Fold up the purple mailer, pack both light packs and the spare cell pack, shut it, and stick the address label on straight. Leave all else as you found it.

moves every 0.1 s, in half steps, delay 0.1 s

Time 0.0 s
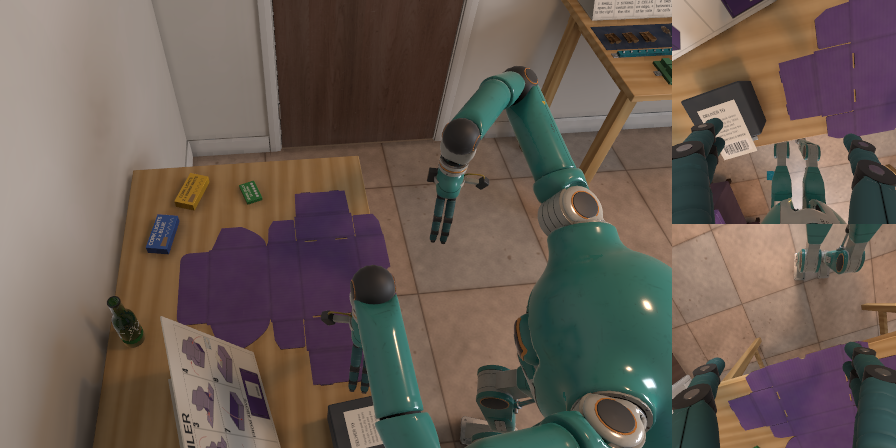C552 R564746450500600500486500401126t500425646i512574647m488574647e608701508 L517752366500600501514499599126t500575645i512426647m488426647e537711296

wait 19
B500499500
B501496502
B501493503
B501489505
B502485506
B503482507
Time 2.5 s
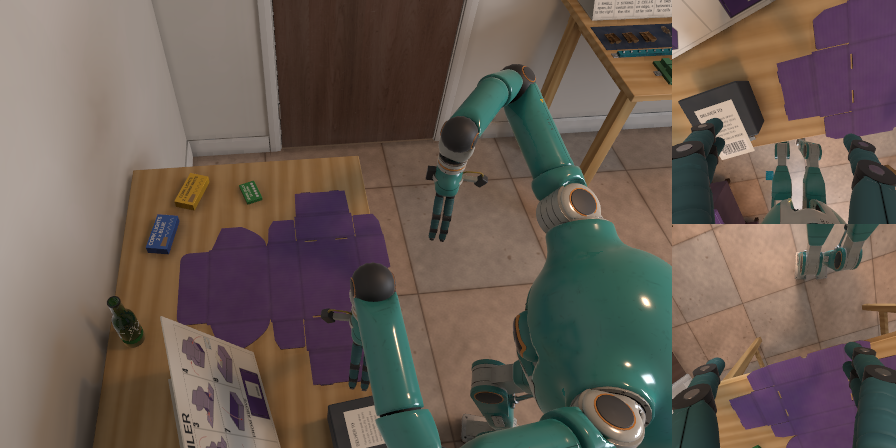C552 R563746452500600500487500401126t500425646i512574647m488574647e606701513 L517752368500600501513499599126t500575645i512426647m488426647e538711299

B503479509
B504476510
B504473512
B505471512
B505469513
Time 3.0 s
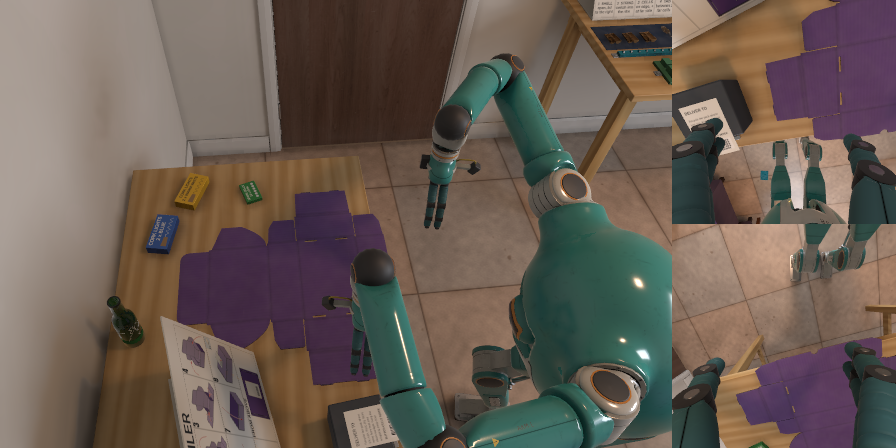C552 R560746461500600500490500400126t500425646i512574647m488574647e602701522 L517752375499600501510499600126t500575645i512426647m488426647e541711307

B505467514
B505465515
B506463516
B506463516
B506462516
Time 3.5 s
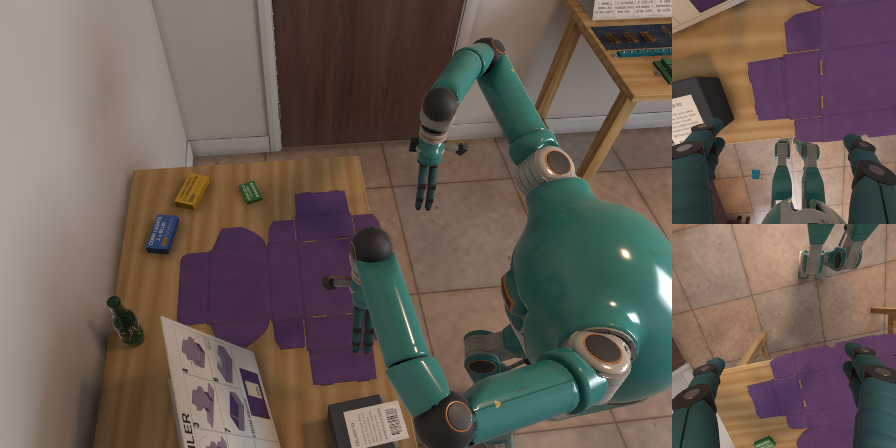C552 R555746477500600500496500400126t500425646i512574647m488574647e591701541 L516752388499600501504499600126t500575645i512426647m488426647e545711323

B506462516
B507461517
B507461517
B506462516
B505463515
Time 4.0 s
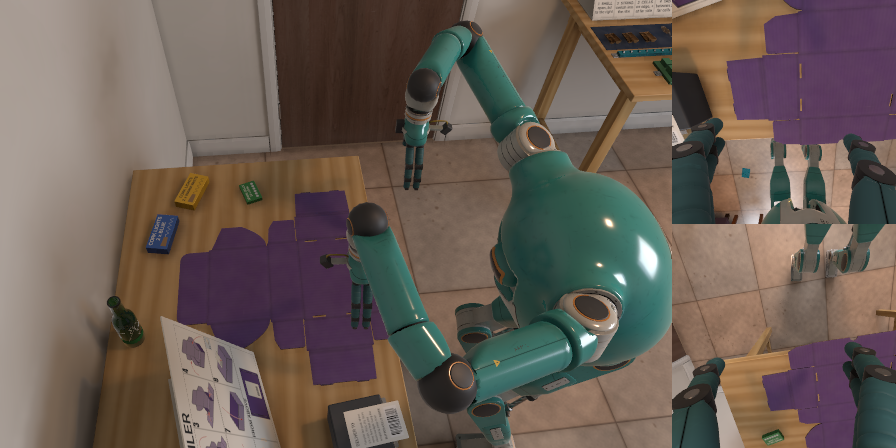C552 R548746491500600500502500400126t500425646i512574647m488574647e582701556 L515752400499600501498499600126t500575645i512426647m488426647e547711335

B505465515
B506466515
B505468514
B505471512
B504474511
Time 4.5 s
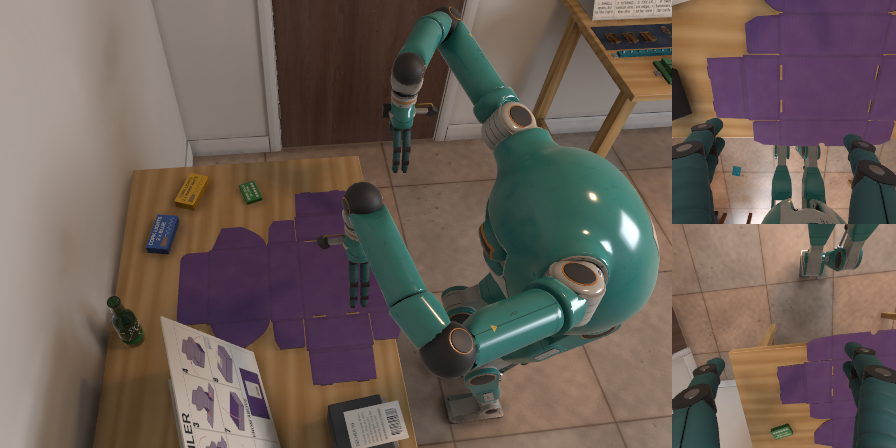C552 R541746504500600500507500400126t500425646i512574647m488574647e572701571 L513752412499600501493499600126t500575645i512426647m488426647e549711349

B504476510
B503478509
B503482508
B502486506
B501489505
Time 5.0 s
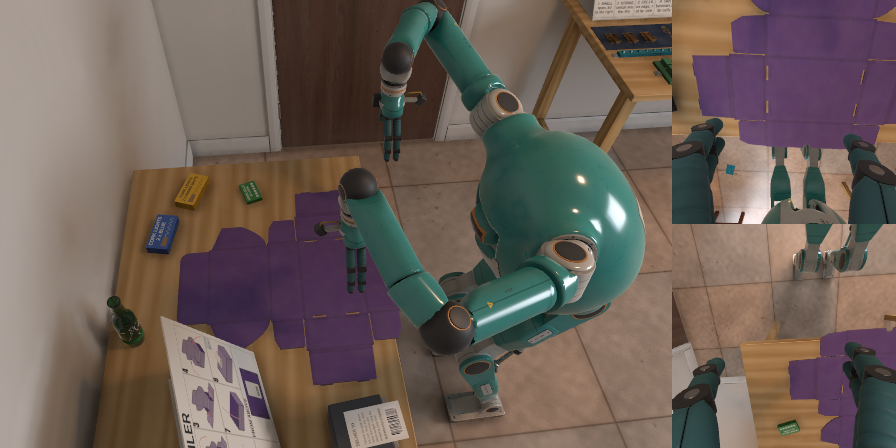C552 R536746514500600500511500401126t500425646i512574647m488574647e564701581 L512752420499600500489499599126t500575645i512426647m488426647e550711358

B501492503
hold
hold
hold
hold
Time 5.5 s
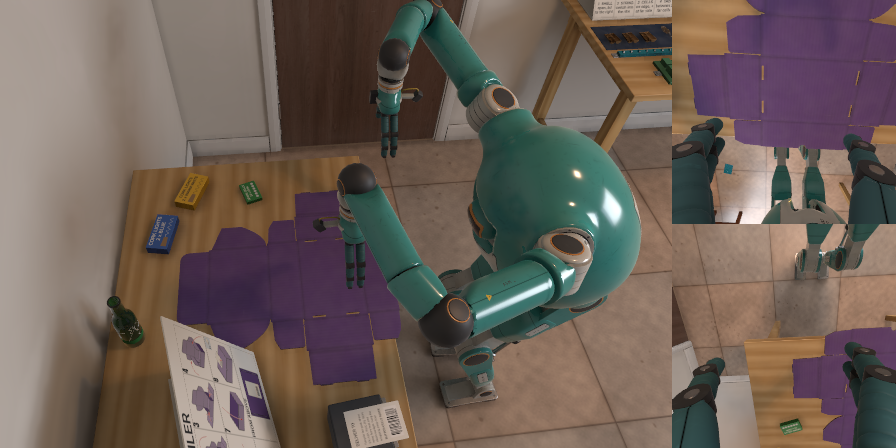C552 R535746516500600500512500401126t500425646i512574647m488574647e562701584 L511752422499600500488499599126t500575645i512426647m488426647e550711361

hold
hold
hold
hold
R489510485500526500500t500501500i500499500m500499500 L497510497t500499500i500501500m500501500
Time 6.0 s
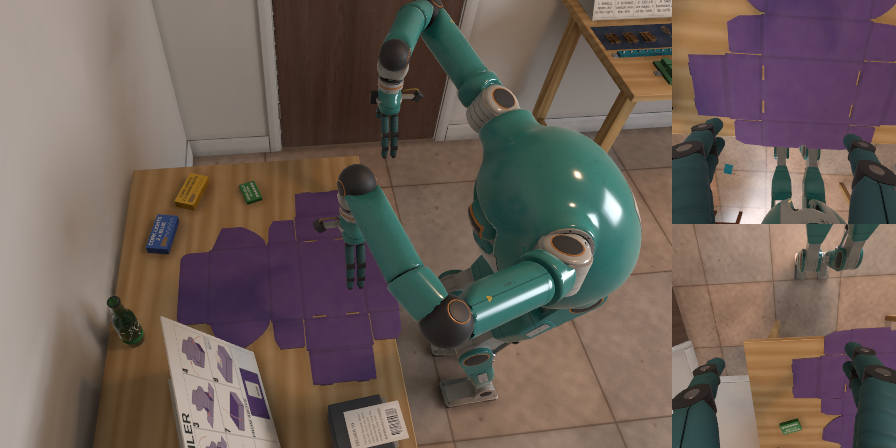C552 R535746516500600500512500401126t500425646i512574647m488574647e562701584 L512752422499600501488499599126t500575645i512426647m488426647e550711361

R478522471500550500500 L494520494
R473528462500560500500 L492526490
R473526462500562500500 L492524490
R474524466500560500500 L493522492
R474526466500560500500e470494472 L493522492
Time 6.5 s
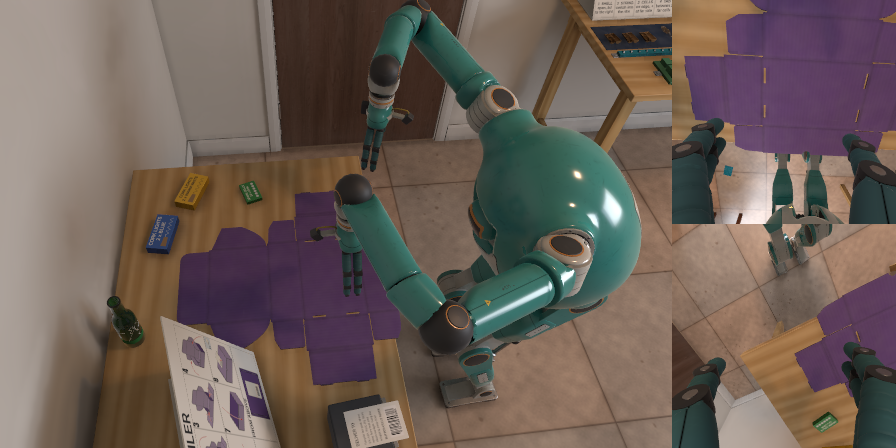C552 R529753507501600500460501408126t500426646i512573647m488573647e552702577 L510758420499600501488499599126t500574645i512427647m488427647e550714359

R474526464498560501500e471494469 L492524490
R476524464499560503500 L492524490
R474524466501560502500 L493524492
R474526466500562500500 L493524492
R474526466498560501500 L493522492
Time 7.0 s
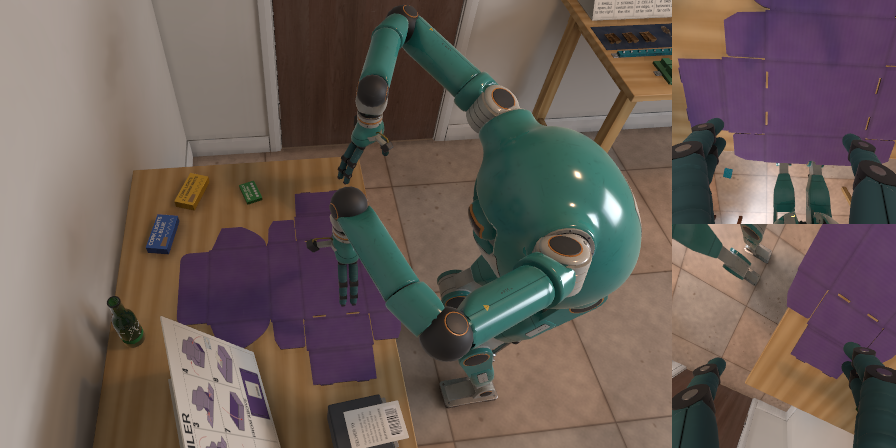C552 R522760497500600500417501444126t500426646i512573647m488573647e544702568 L508764417499600500488500599126t500574645i512427647m488427647e550717357

R476526464498560501500 L493524492
R476524464500560500500 L493524492
R474524466500560500500e476498464 L493522492
R474524466500560500500 L492522490
R474524466501560502500 L492524490
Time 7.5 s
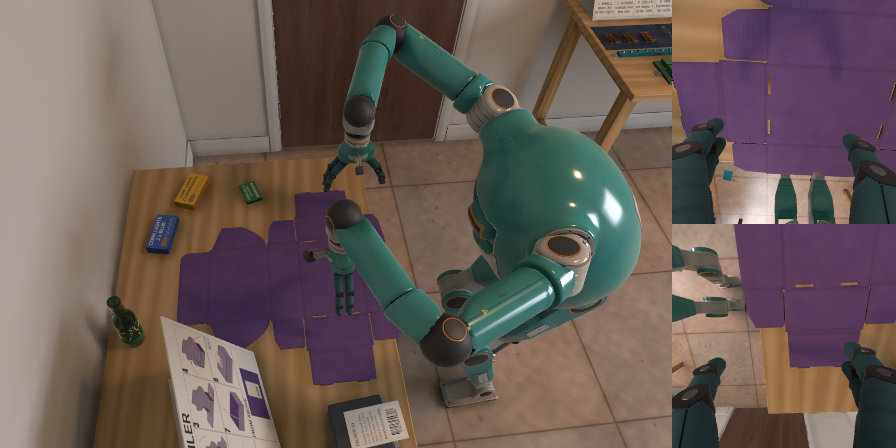C552 R515766489501600500400501492126t500426646i512573647m488573647e538702560 L506770415499600500488500599126t500574645i512427647m488427647e551720356

R476528464499560503500 L493524492
R476526464498560501500 L493524492
R474524466500562500500e481502462 L493524492
R474524466500562500500e483500459 L493522492
R474524464498560501500 L495522491
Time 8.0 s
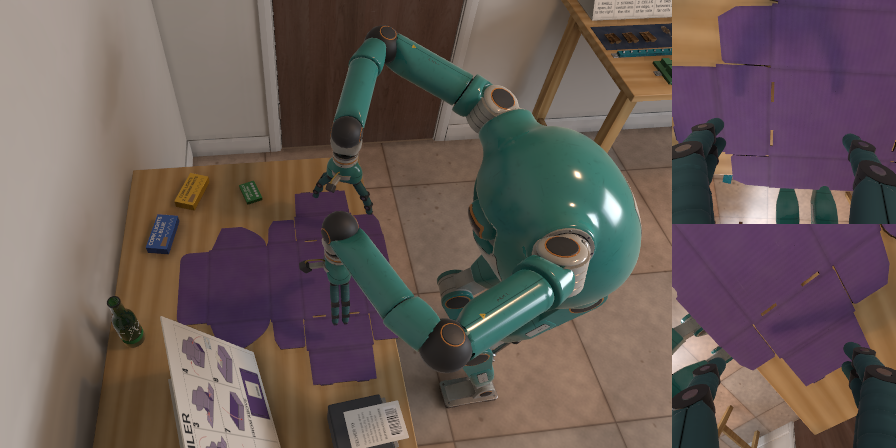C552 R508773479501600500412500548126t500426646i512573647m488573647e532704550 L504777413499600500488500599126t500574645i512427647m488427647e551723355

R474526464498558501500 L495522491
R474528464500560500500 L493524492
R476524466501560502500 L494524494
R476524466501562502500 L496526495499500498500
R476528466500560500500e488506456 L496526495
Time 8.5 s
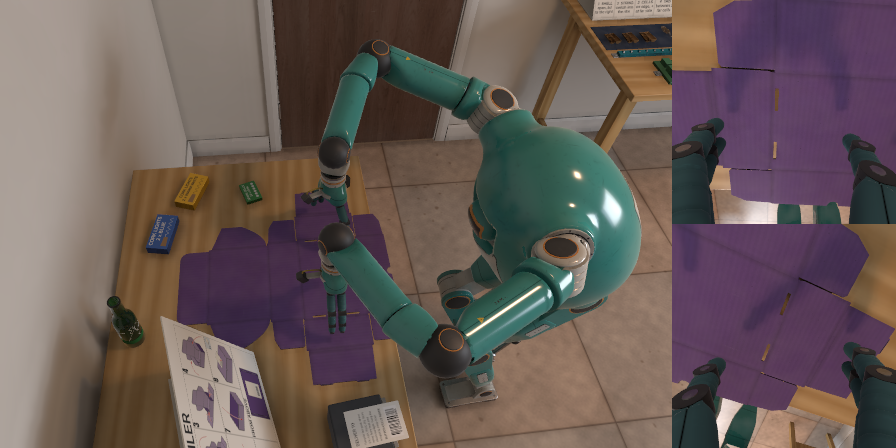C552 R502780469500600500452500588126t500426646i512573647m488573647e527706539 L503783411500600500488500599126t500574645i512427647m488427647e551726354

R477536468500554500500 L494524494
R481542473498546501500 L494526494
R489546485498526501500 L497534497
R496542495 L500538500
R498526501 L500524500
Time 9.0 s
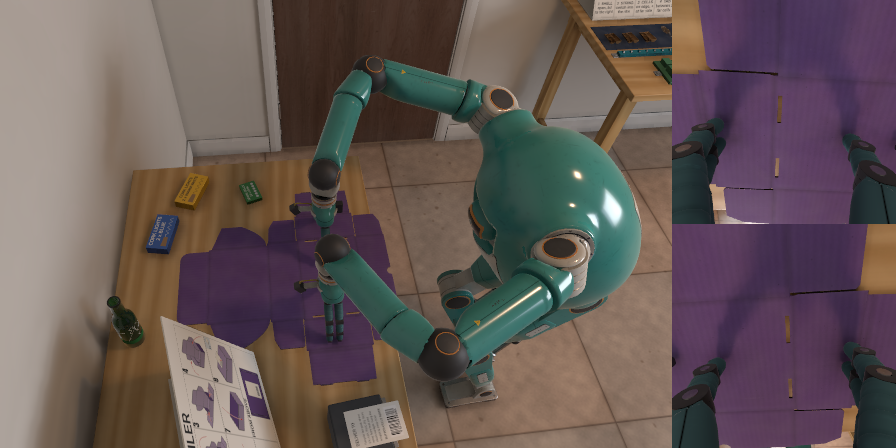C552 R497791463501600500488500599126t500426646i512573647m488573647e524711530 L502791409500600500488500599126t500574645i512427647m488427647e551730354

hold
L500514500
hold
R500510506 L499514504
R492512528 L493514525i500501501m500501501
R485514551 L486514549i500502501e474502538
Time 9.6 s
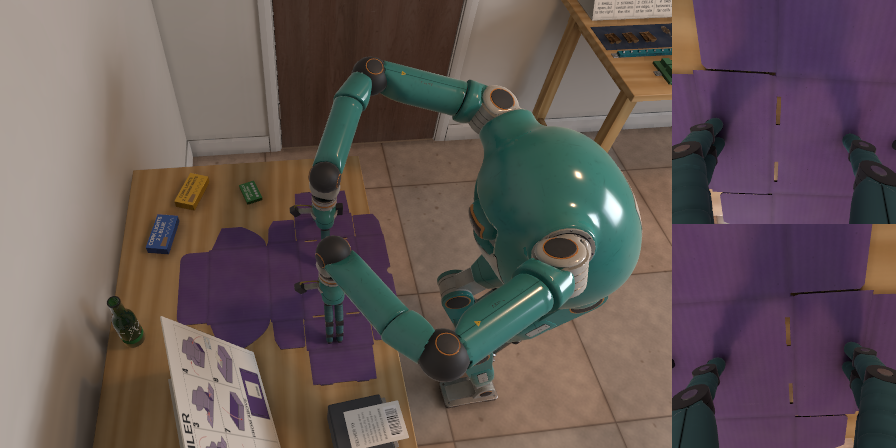C552 R497792464500600500488500599126t500425645i512573647m488573647e524712530 L501792411500600501488499599126t500574645i512425646m488425646e550731355

R481514565 L482514562m500503501
R483514564i500501500 L484514560
R490514541 L491514537i500505502m500505502
R495514518m500501500 Lm500505502
Rt500502501 Li500506502m500506502
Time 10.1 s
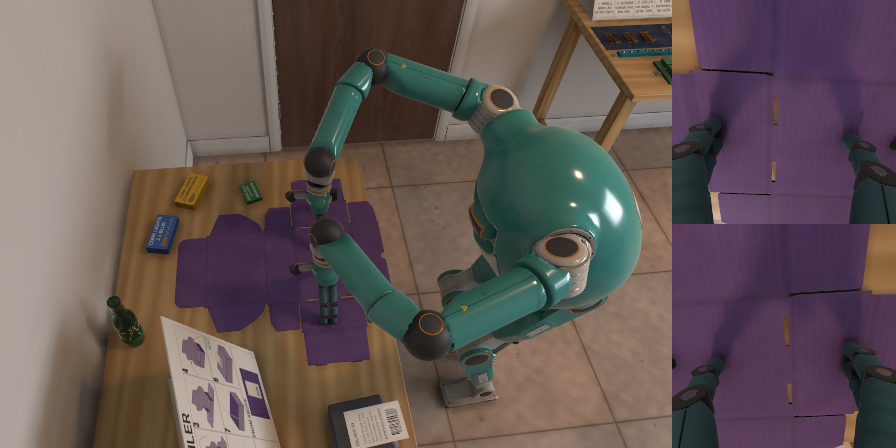C552 R494792475499600500488499599126t500425645i512572647m488572647e525712538 L498792422500600501488499599126t500575645i512424646m488424646e545731364

Lt500499501
R499510511t500506501i500497500m500496500 L496508506498500501500t500495501i500508502m500508502
R507488529t500513501i500489500m500489500 L482488516502500508500t500487501i500514501m500515501
R518464549m500489500e524472553 L464464531506500517500
R530454568t500511499i500490499m500490499e536464572 L445454545507500527500t500490500i500511500m500512500
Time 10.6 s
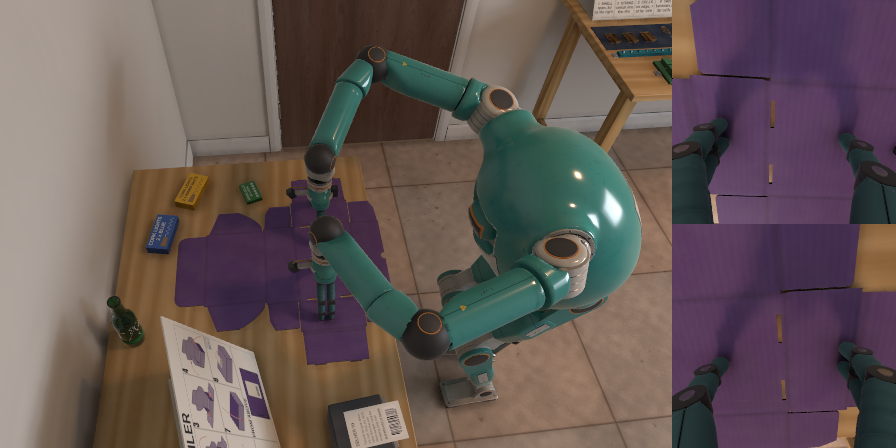C552 R495790479500600501488500599115t500433646i512565647m488565647e526712541 L496790424496600502488498599115t500567646i512434647m488435647e545731365

R541460581498500501500t500507499i500490499m500490499 L434460555509500535500t500494499i500510499m500510499
R545470586t500506500i500490500m500489500 L428470557512500536500t500495499i500511499m500511499
R542472585498500501500t500505500i500488500m500488500 L426472558511500534500t500495500i500511500m500512500
R540472586t500506500i500488498m500488497 L426472558511500532500t500493500i500513497m500513496
R541470588t500507500i500489494m500488493 L426470558510500530500t500492500i500513493m500513491
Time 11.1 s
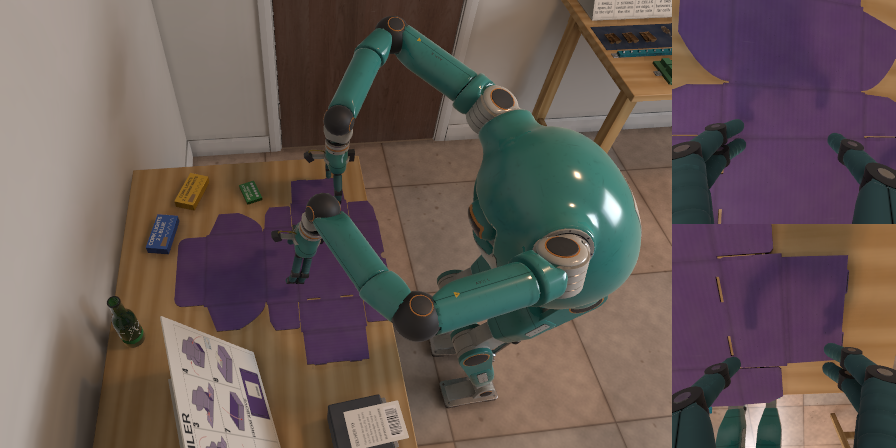C552 R506779503499600498488501599085t500445646i512547646m488547646e542705568 L474779440463592511491484598085t500556646i512452646m488454646e540728375

R543472587499500498500t500508500i500488488m500487487 L426472558511502528500t500491500i500513488m500514485
R543472587t500509499i500488486m500488487 L424472556512502525500t500491499i500512487m500510488
R538472591t500509495i500496493m500496493 L421472553511500522500t500491495i500504493m500504493
R527472590498498501500t500509492i500496495m500497496 L419472547509500520500t500491491i500503495m500502497
R510476581t500510488 L419476530506500519500t500490488i500501498m500501499
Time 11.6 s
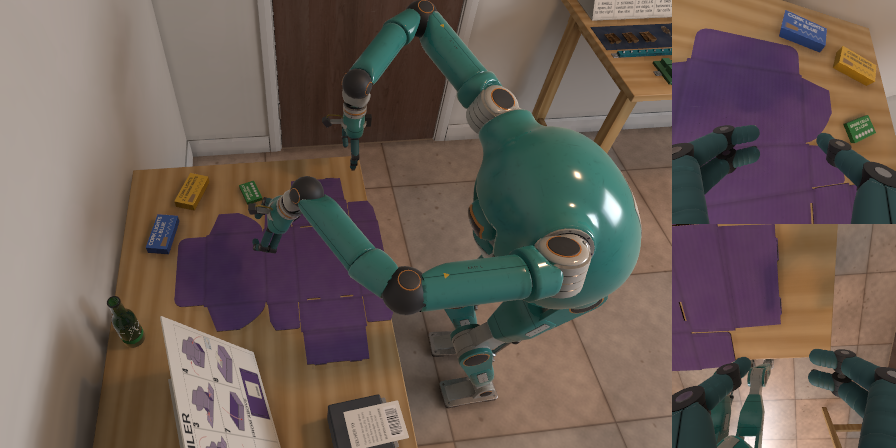C552 R516772525499600498488502599059t500457643i512533633m488532632e560705583 L454772454446582519496475597058t500543643i512468632m488469631e537729386

R491484568t500512490i500499499m500499499 L427482507503500516500t500488491
R464492550t500512498i500495498m500495498 L434490479499500511500t500489498i500506497m500506498
R445498532t500499499i500499499m500500499e484492490 L447498460497498505500t500501500i500501500m500500501
R436506510500500500500t500498496 L466504446496498499500t500501496i500499500m500499500
R432512486498500501500t500498497i500500499m500501500 L488512439494498496500t500502498i500500501m500500501
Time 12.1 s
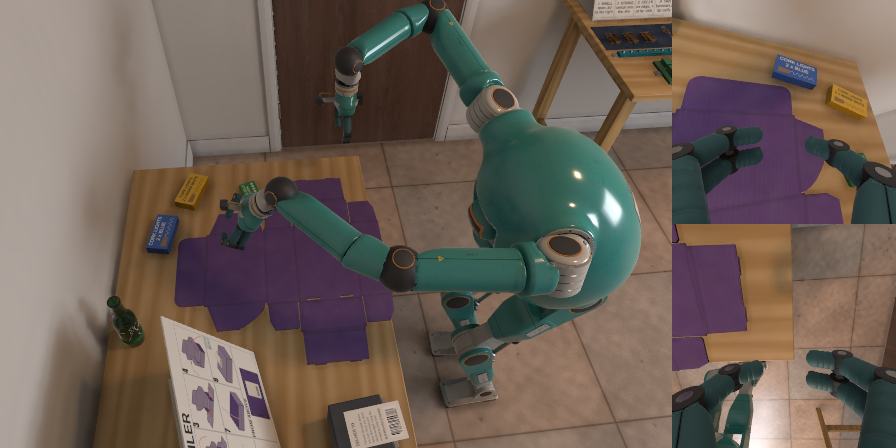C552 R507769539499600496487504599045t500468633i512530630m488530630e566705587 L437769449439577518497475597044t500532633i512471630m488471630e535728399

R432522459t500504499i500496499m500496499 L516522427492498490500t500495498i500505499m500505499
R433528438t500499501i500501501m500500501 L540528424491498484500t500501499i500499500m500499500
R437532424499502503500t500500499i500499500m500499500 L556532425492500482500t500501498
R442532420t500499498i500503501m500502501 L566534430493500479500t500502498
R447532421 L568532432494500475500
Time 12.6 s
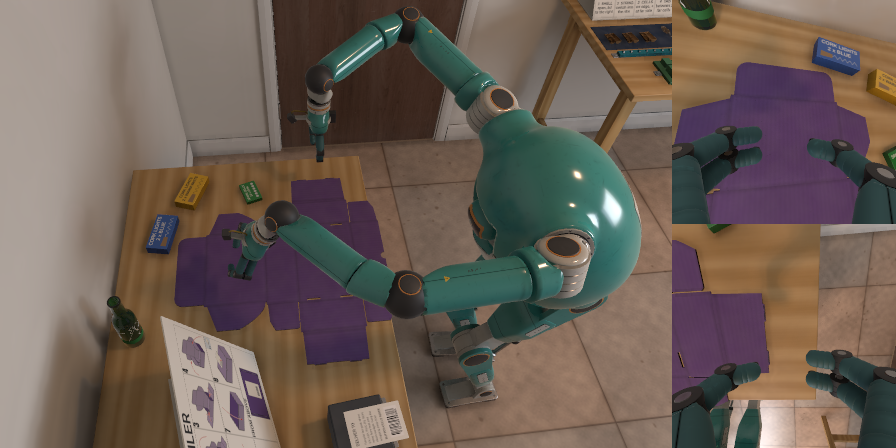C552 R491776525499600495488505599043t500468631i512529630m488529630e550706577 L446776431448585513494482598044t500532630i512471630m488471630e537729385

R448530418499500503500e440506431 L566530432493500473500
R449530420m500501500 L564532433495500470500
R447530421 L564532433495500466500
R447532421498500501500 L564532433496500463500
R447532422 L563532435496500463500
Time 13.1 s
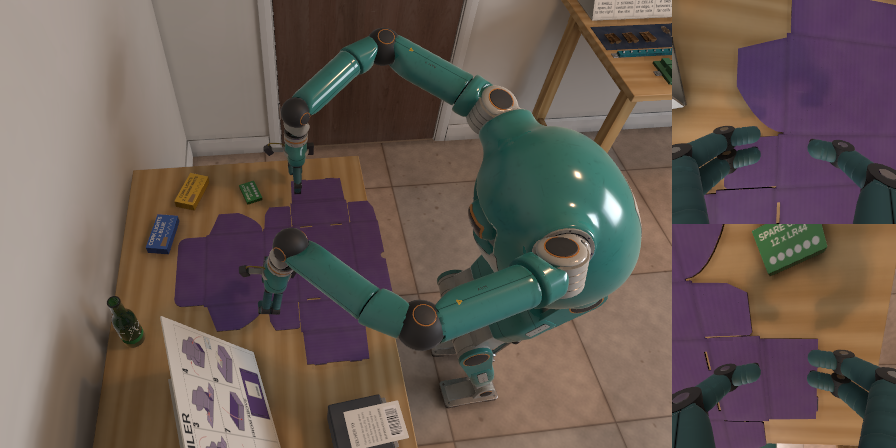C552 R475785501498600494488505599045t500469629i512531631m488530631e531711552 L467785411476597508489489599045t500532629i512470630m488470630e543731367

R452540431499500503500 L557540442496500468500
R461546439 L547544449496500474500
R478544463 L527544472497500484500
R492536488 L507536496500500494500
R500520500 L499520504
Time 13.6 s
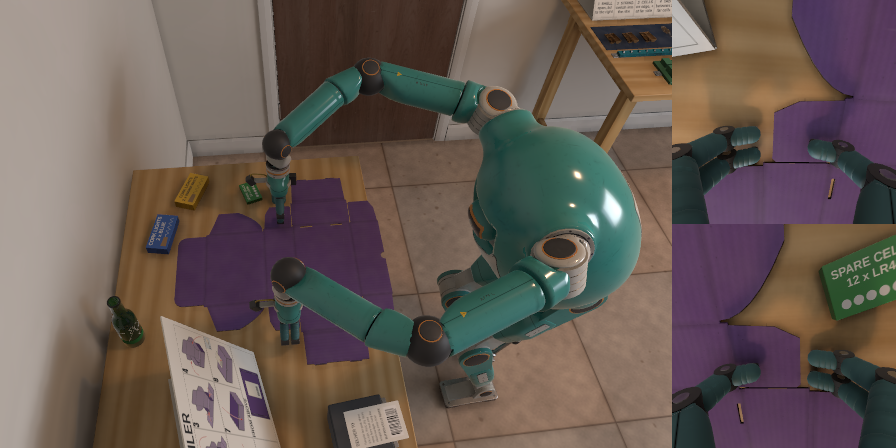C552 R467796488498600494488506599045t500469629i512531631m488530631e524719538 L477795401495600506488494599045t500532629i512470630m488470630e546734363

L499508503
hold
Li500500501m500500502
R501508497m500501502 L499508504
R501506489 L497506516i500499501m500499502
R502504480e498494486 L495504529i500499501
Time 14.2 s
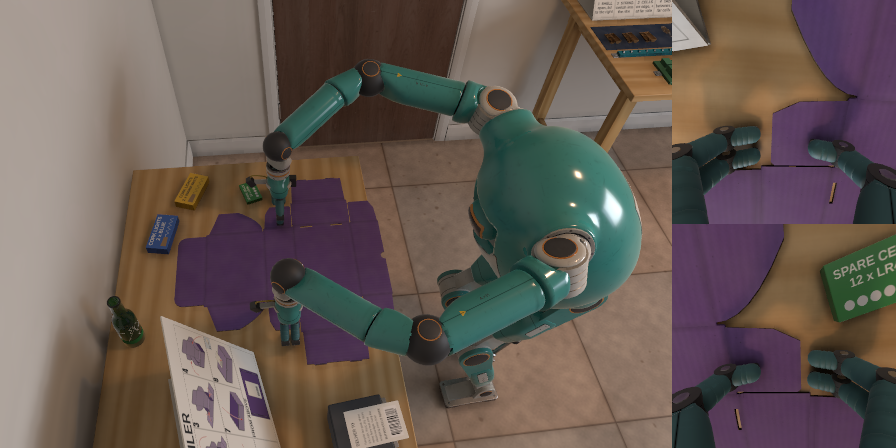C552 R467796488497600494488505599045t500469629i512531630m488530630e524720538 L477796401496600505488494599045t500532629i512470630m488470630e545735364

R503504482m500501502 L494504527m500499502
R503504489496500499500 L495504516503500501500m500500502
R503498491482500497500m500500502 L497498509515502501500m500501502
R503490495472500497500i500498500 L498490507528502503500
R502486499467500496500i500497500m500497501 L497486503533500504500i500503500m500504501
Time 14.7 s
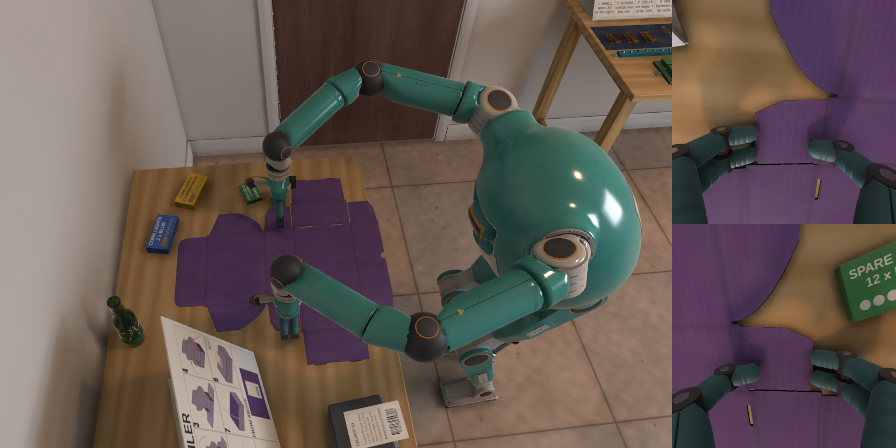C552 R467795485498599484488515598048t500469629i512533631m488534632e524720540 L476795405495599515488485598049t500532629i512467631m488466632e546736363

R502482499469500495500i500496499m500496500 L497482503531500505500
R501476497472500497500i500495499m500495500 L499476504529500505500i500505499m500505499
R503472495474498498500m500494499 L501472508527500504500m500506499
R503470491474498498500i500494498 L499470511527502504500i500506498m500507498
R502468487474500498500i500493498m500493498 L497468516527502504500
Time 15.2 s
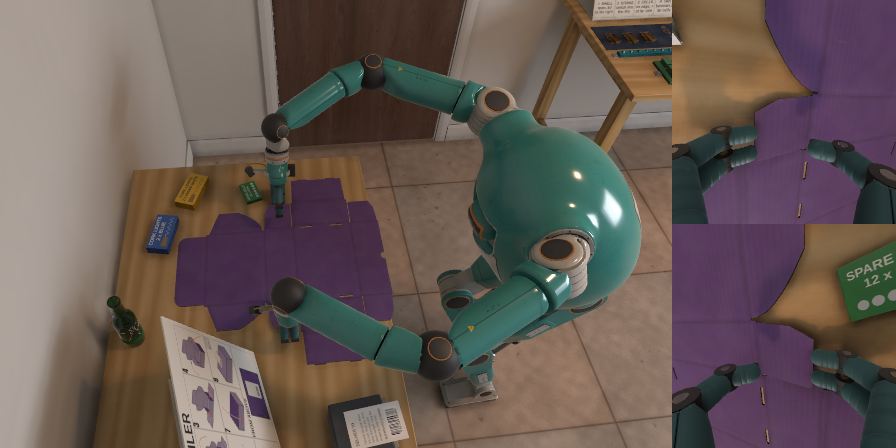C552 R467790485501593463489537592048t500469629i512534632m488534632e527722548 L476789405492593536488463592049t500532629i512467632m488466633e549738357

R505468482476500497500m500492498 L496468520524500503500i500507498m500508497
R505468475478498497500i500493498 L496470527522500503500m500508498
R505474471480498496500i500493498m500492499 L495474531520500502500m500508498
R506480467482500497500 L497480535517502501500m500507500
R507492462487500498500i500497500m500495501 L496492539513502502500e497500505
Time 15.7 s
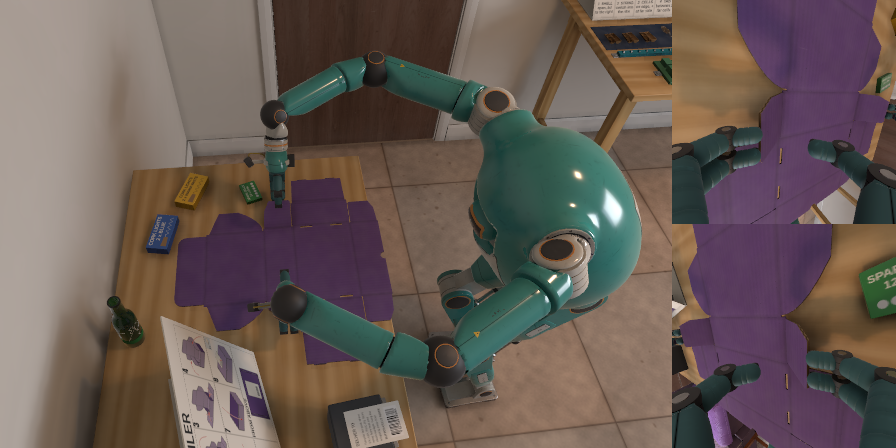C552 R467780481503584446490554583041t500469629i512526628m488527628e528724552 L476779409490584553490446583042t500532629i512474628m488472628e551738355

R507502458i500500501 L495502544509500501500i500499502e493502511
R510508446493500498500i500504503m500501504 L495508554506500500500i500496503m500499504
R509514438i500507504m500505505 L494516565506500498500i500493504m500496505
R507520439493500498500i500507503m500508506e489508474 L494526565506500498500i500490505m500492506
R507512445492500501500i500504501m500506503 L491516557507500502500m500494503
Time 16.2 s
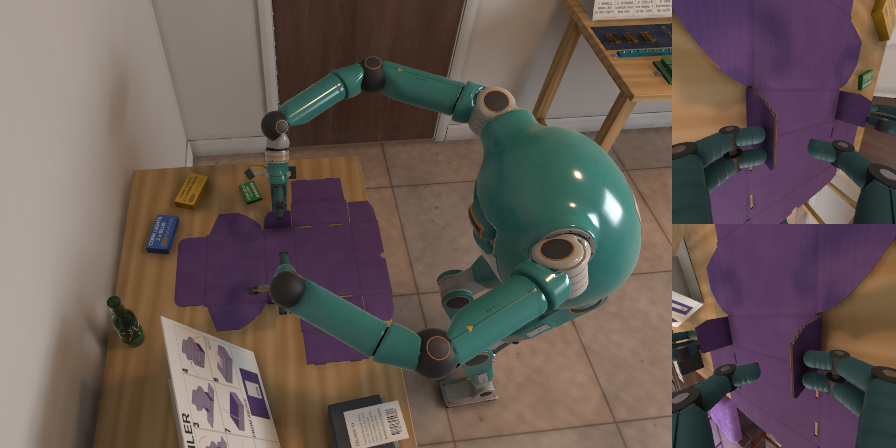C552 R469780469504581442491558581041t500469629i512527630m488526630e527725548 L474780422491581558490442581041t500532629i512473630m488474630e549739359

R508522453492500501500m500505502 L496522546509500503500i500498500m500495502
R505532463489500499500 L495532537511498503500m500496501
R502530474489500497500m500503500 L496530527511498503500m500496500
R501524485489500497500 L497524516511500501500
R501516489m500501499 L499516511
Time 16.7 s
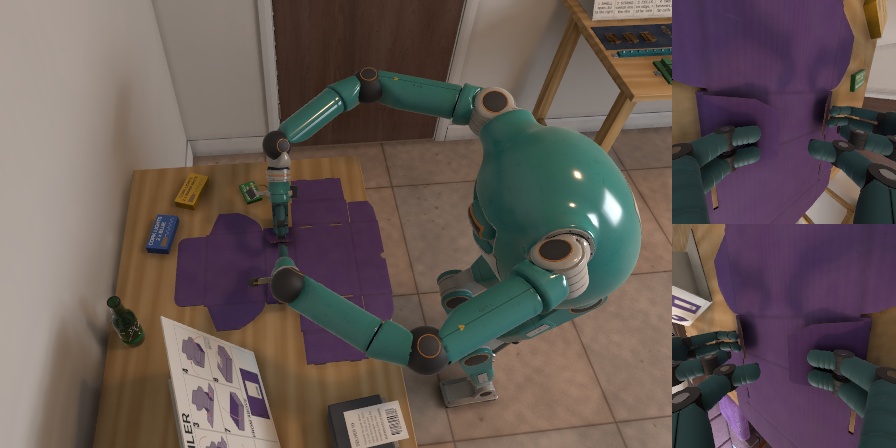C552 R470787458505575434491566574045t500468629i512530631m488532632e525731543 L473787432489575565491434575046t500532629i512470631m488468632e547746363

L499508504501500502500m500499500
R499480511509502503500m500500499 L501480491490498501500
R497452528523502505500 L502452474477498501500m500501500
R493436551532502507500m500499500 L504436448470498499500
R503444566533500506500m500499500 L516444432465500497500m500502499
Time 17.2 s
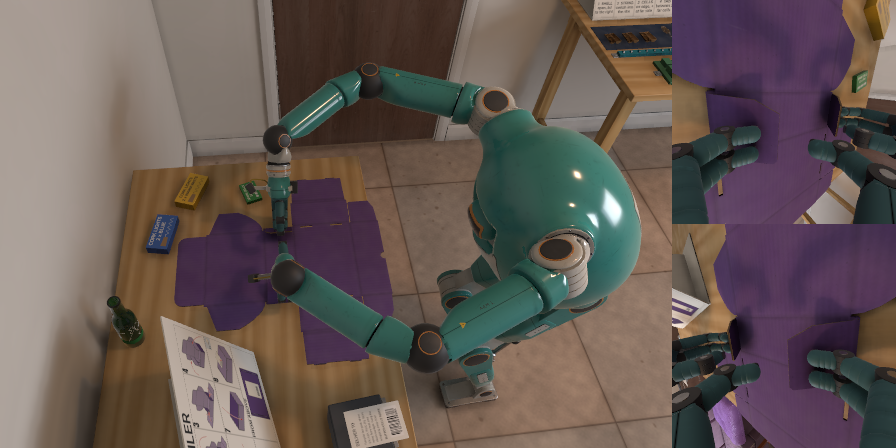C552 R470781462502581442490558581045t500469629i512530631m488532631e525726543 L473781429488581557491442581046t500532629i512470631m488468631e547741363

R536478566530500503500e521442537 L551480443469500495500
R575512557528500501500 L587512463473500496500
R596528549526500502500 L606530472475500495500
R601530547524500503500 L609530473475500495500
R600528548523500501500 L608530476477500495500
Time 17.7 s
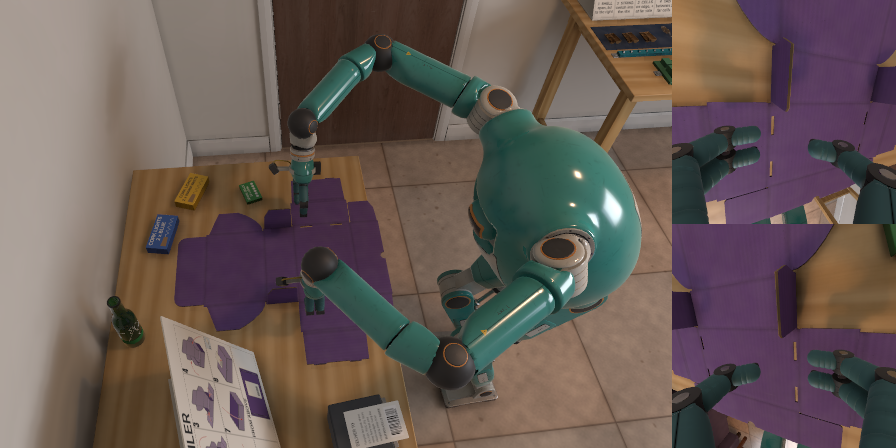C552 R485780478498594465489534593045t500469629i512530631m488531631e531713554 L493780416491594533489466593045t500532629i512470631m488469631e554732351

R600530549525500500500e531472536 L608530476477502495500
R598530548525498500500 L606528476475502495500
R597530546523498501500 L605532474475500495500
R588538543521500500500 L596538477479500494500e528492476
R575546537518500498500 L580546482482500495500e520498483
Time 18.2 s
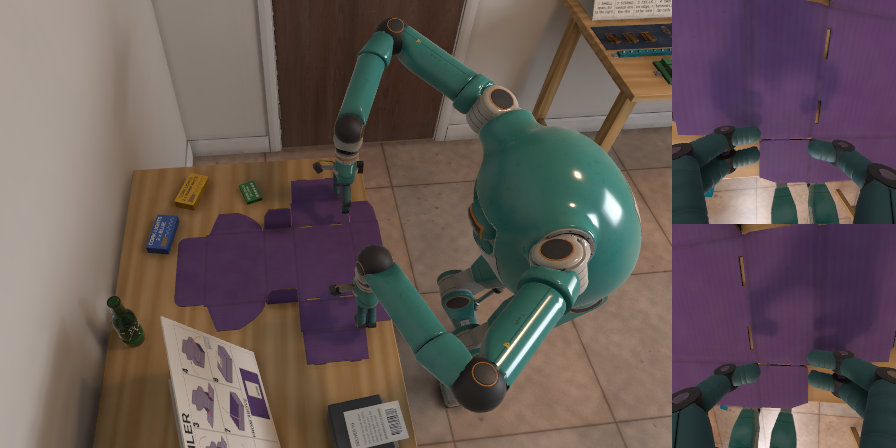C552 R512788492497599486488513598045t500469629i512530631m488531631e539707565 L521788409494599512488487598045t500532629i512470631m488469631e565729340

R544546519512500498500 L546544491
R514538504 L515536499497500497500
R501522497 L501522502
hold
hold
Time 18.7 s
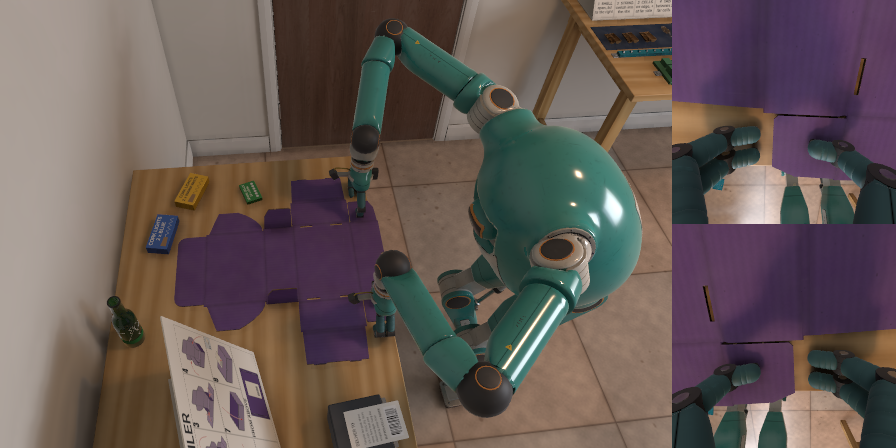C552 R520796496497600494489506599045t500469629i512530630m488531629e539708566 L530795407495600505488494599045t500532629i512470630m488469629e567730339

R503506482 L495506518t500500501i500499501m500500502
R505504469m500499502 L493504532
R503504472t500499501 L494504527500502500500
R501502483496500499500m500499502 L497502516503502501500m500501502
R499496490483500499500 L499496509518500503500t500501501
